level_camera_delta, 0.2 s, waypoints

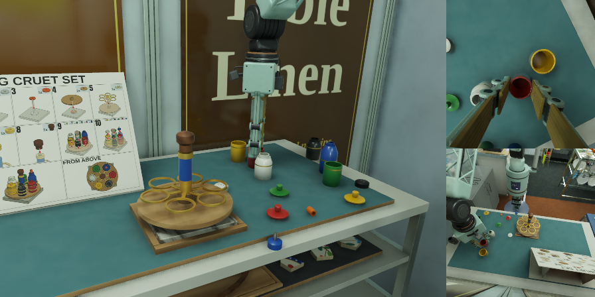R 105 309 954, 0 100 0, 21 0 98, 45. Camera 381, 1 32 95, 100 -3 0

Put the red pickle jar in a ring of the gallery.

R500484499500500500496
